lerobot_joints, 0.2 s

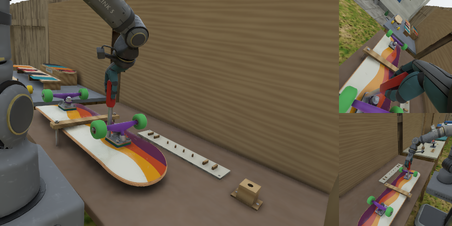R joints -49 -8 -37 121 35 55 -82, 368 153 234, -1 -1 -100, 24 97 -1, 22, tips 12 22 104, 18 56 105, 4 57 105. Torso joints 585. Base. Camera 33 -398 377, 72 64 -28, 68 -72 14
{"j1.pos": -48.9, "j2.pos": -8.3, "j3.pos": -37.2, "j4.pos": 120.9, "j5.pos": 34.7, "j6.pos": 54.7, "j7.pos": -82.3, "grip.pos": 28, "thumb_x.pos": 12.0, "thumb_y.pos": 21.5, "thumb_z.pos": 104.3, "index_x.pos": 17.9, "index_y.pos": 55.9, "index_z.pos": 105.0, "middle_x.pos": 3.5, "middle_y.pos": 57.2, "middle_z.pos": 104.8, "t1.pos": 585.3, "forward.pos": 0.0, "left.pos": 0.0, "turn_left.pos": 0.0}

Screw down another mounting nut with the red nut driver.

{"j1.pos": -37.6, "j2.pos": -18.7, "j3.pos": -18.3, "j4.pos": 131.2, "j5.pos": 16.1, "j6.pos": 33.9, "j7.pos": -35.4, "grip.pos": 9, "thumb_x.pos": 13.6, "thumb_y.pos": 37.1, "thumb_z.pos": 99.9, "index_x.pos": 17.1, "index_y.pos": 44.8, "index_z.pos": 101.5, "middle_x.pos": 3.6, "middle_y.pos": 52.4, "middle_z.pos": 102.8, "t1.pos": 585.3, "forward.pos": 0.0, "left.pos": 0.2, "turn_left.pos": 0.0}
